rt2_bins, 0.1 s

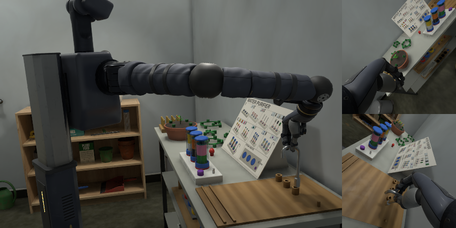R 405 -643 192, -2 0 -100, 61 79 -1, 3, tips 15 38 124, 24 56 125, 7 57 125, -10 42 56, -22 41 51. L 478 401 312, 0 0 -100, -64 77 0, 0, tips 15 -42 124, 23 -51 125, 6 -51 125, -10 -41 60, -21 -41 55. Base. Camera -483 -1065 502, 65 73 -20, 74 -67 -5

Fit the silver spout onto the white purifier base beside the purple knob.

0 127 129 129 128 128 128 255 128 128 128 128 128 128 128 128 128 128 128 128 128 128 128 128 128 128 128 128 128 255 128 128 128 128 128 128 128 128 128 128 128 128 128 128 128 128 128 128
